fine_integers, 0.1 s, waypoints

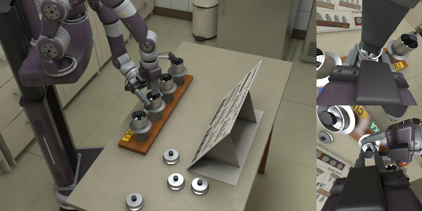R 415 -224 177, 0 0 -100, -47 88 0, 31. L 415 -223 120, 58 -68 -45, -76 -65 0, 59. Base. Camera 483 -1380 1137, -3 74 -67, 100 -2 -7
41480,-22418,17747,7646,-30448,51,3118,41479,-22338,11980,21378,-9840,13227,5891,0,0,0

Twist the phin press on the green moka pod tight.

41303,-23296,20644,15444,-27348,37,3618,41425,-22351,12031,21384,-9719,13328,5107,5,-4,4
